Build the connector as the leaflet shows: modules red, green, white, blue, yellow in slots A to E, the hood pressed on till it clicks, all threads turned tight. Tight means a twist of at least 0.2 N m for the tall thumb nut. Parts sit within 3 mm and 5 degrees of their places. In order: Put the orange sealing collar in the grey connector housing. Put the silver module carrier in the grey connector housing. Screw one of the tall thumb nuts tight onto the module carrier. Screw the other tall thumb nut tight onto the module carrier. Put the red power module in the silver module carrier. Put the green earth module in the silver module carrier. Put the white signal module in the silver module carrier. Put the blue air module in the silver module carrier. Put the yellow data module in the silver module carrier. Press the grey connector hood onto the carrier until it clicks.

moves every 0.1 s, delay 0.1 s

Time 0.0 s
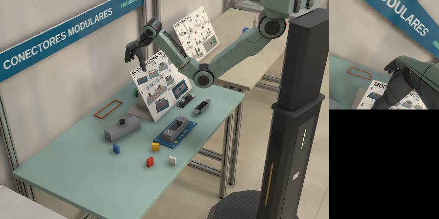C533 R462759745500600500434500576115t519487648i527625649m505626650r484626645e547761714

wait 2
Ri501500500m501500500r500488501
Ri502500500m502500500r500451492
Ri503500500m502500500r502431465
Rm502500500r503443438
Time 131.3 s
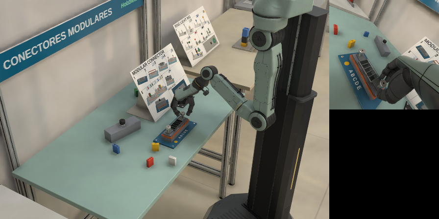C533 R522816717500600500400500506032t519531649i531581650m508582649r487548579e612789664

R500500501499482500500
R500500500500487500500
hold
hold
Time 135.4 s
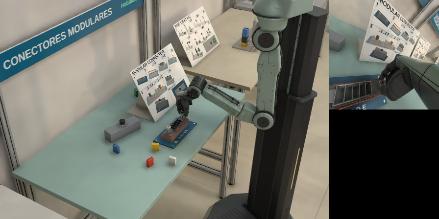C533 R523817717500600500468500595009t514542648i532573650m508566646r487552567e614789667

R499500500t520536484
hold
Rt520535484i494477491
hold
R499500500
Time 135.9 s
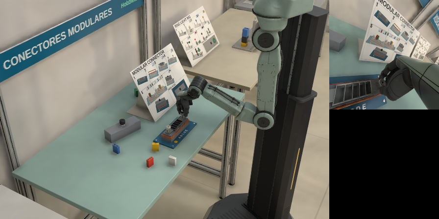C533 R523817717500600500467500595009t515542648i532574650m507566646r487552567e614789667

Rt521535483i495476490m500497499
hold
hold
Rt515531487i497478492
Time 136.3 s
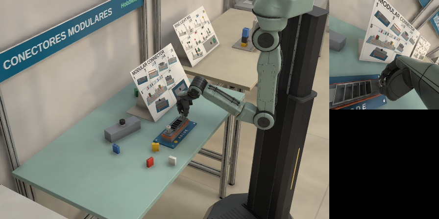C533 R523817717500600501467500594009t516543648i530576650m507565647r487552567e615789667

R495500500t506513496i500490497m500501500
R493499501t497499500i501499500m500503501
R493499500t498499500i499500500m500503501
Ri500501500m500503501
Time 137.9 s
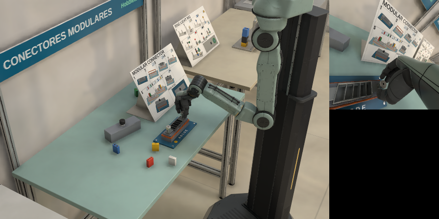C533 R522816717500600500459500591031t520531648i531581650m508581650r487548580e614789667

R501500500500483500500
R500500500500482501500
R500500500500482501500
R500499500500482500500
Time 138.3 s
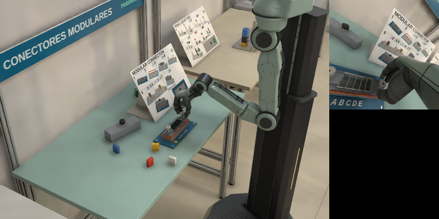C533 R522817717500600500436500577031t520531648i531581650m508581650r487548580e618789664

R500499500500482500500
R500500500500482500500
R500501500500482500500
R500500500499483501500
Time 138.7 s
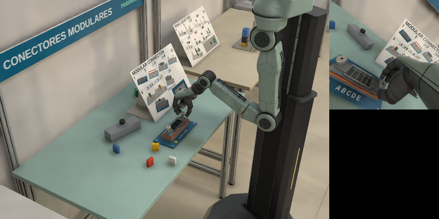C533 R522816717500600500417500556031t520531648i531581650m508581650r487548580e618789662

R500500500499483501500
R500500500500483500500
R500500500500486500500
R500500500500490500500
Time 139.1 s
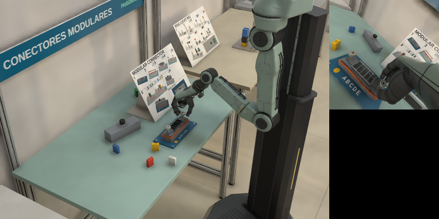C533 R522816717500600500406500533031t520531648i531581650m508581650r487548580e616789661

R500500500500494500500
hold
hold
Ri500498500m500499500
Rt500503500i500495500m500496500
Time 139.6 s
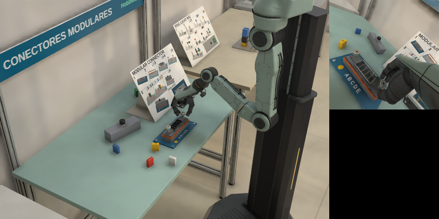C533 R522816717500600500403500525031t520531648i531581650m508581650r487548580e614789662

Ri500494499m500495500
Rt500504500i500494499m500495500
Rt500503500i500495500m500495500
Rt500503500i500501500m500495500
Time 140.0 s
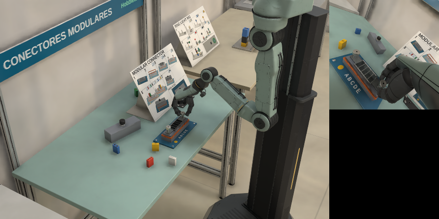C533 R522816717500600500403500526021t520535648i531575650m508575650r487548580e614789662

R501500500t499503500m500495500
Rt500499500i500499500m500499500
Rt501509498i499492499m499495498r500500499
Rt502521493i498487496m499490494r500500496
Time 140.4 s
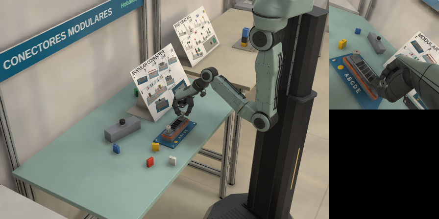C533 R522816717499600500403499526019t520536648i531575650m508573650r487548580e614789662

R500500500500501499500t502526491i498486495m499488494
R500500500500506500500t502523492m500491495r500500496
R500499500500513500500m500491497r500500497
R500499500500517500500m500492497r500500497
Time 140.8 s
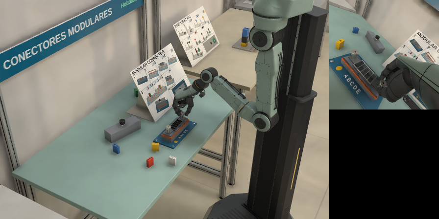C533 R522816717500600500405500532014t519538648i532573650m508570648r487549575e615789662

R500500500500519500500r500501497
R500500500500519500500
R500499501500518500500t507522493r500501497
R500499501500518500500t509525491i497486495m499489494r500501497
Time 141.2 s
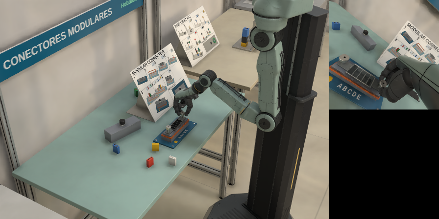C533 R522816717500600500418500557014t515539647i532573649m508571649r487549571e618789661

R500500500500518500500t510529489i496485495m499487494r500501497
R499500500500518500500t511532487i496483493m499488494r500501498
R499499500500518500500i496482493m500490495r500501499
R499499500500518499500t514531487m500491496
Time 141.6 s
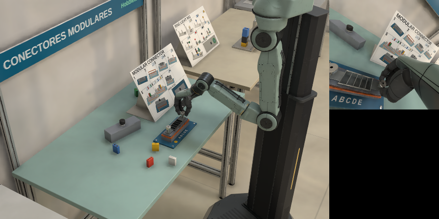C533 R522817717499600500437500577011t513540647i531573650m507567647r487551568e619789663

R499499500500519499500
R498499499500519500500
R497499499500518500500t515530487i496480492m499496498
R496499499500511499500
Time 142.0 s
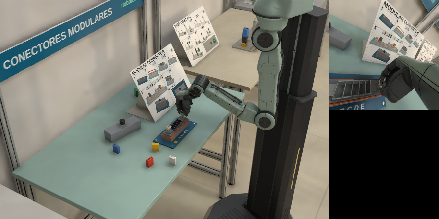C533 R523817717499600500461500592008t513541646i531573650m508563646r487551568e616789666

R496499499500504499500t517530487m500497499
R497499500
hold
Rt515527490i497482494
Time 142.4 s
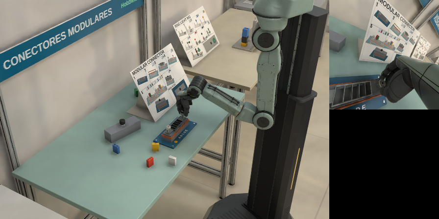C533 R523817717500600500467500595008t513541646i531573650m508564647r487551568e614789667

Rt507511497i499492497m500499499
R497500500t500499500i500500499m499500500
R497501499i500501500m500501500
R497502499t501500500
R498501499t502500500i500501500m500502500
R498499499t502499500i499502500m500503501
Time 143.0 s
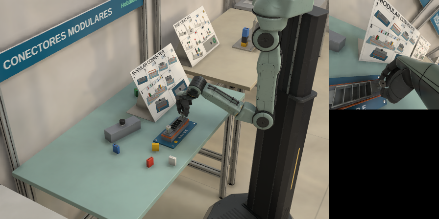C533 R523817717500600500468500595012t511538647i531575650m507565646r487551568e614789667

R498490499t503495500i499506500m500510501r500499502
R498479499t506490501i500509500m501518502r500499506
R499475500t508486501i500511500m501522502r500497508
R500477500t505491501m501512501r500498508
